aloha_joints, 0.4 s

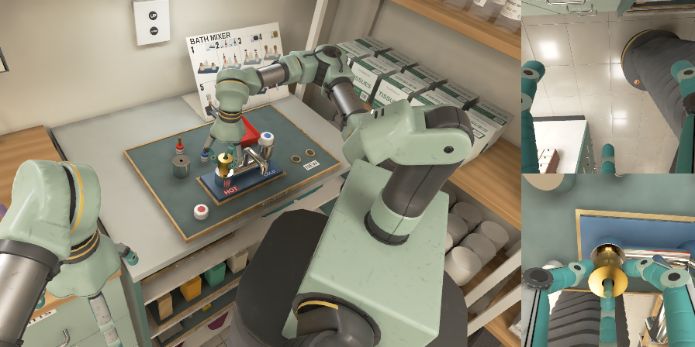R joints 105 56 -104 116 -116 102 -9, 435 -284 126, 0 0 -100, -81 -59 0, 37, tips 0 -26 146, 22 13 146, -23 13 146. L joints 116 54 -88 121 -110 126 -64, 379 247 271, 0 0 -100, 0 -100 0, 142, tips 0 82 147, 71 -41 147, -71 -41 147. Torso joints 372. Base. Camera 115 401 818, 21 -69 -69, -90 -42 14
[2.021, 0.934, -1.537, 2.111, -1.911, 2.201, -1.123, 1.00, 0.000, 0.082, 0.147, 0.071, -0.041, 0.147, -0.071, -0.041, 0.147, 1.824, 0.985, -1.815, 2.031, -2.016, 1.783, -0.159, 0.26, 0.000, -0.026, 0.146, 0.022, 0.013, 0.146, -0.023, 0.013, 0.146, 0.372, 0.000, 0.000, 0.000]

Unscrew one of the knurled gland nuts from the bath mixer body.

[2.021, 0.934, -1.537, 2.111, -1.911, 2.201, -1.123, 1.00, 0.000, 0.082, 0.147, 0.071, -0.041, 0.147, -0.071, -0.041, 0.147, 1.908, 0.974, -1.926, 2.035, -1.958, 1.699, -1.304, 0.15, 0.000, -0.017, 0.143, 0.011, 0.005, 0.141, -0.011, 0.006, 0.140, 0.372, 0.000, 0.000, 0.000]
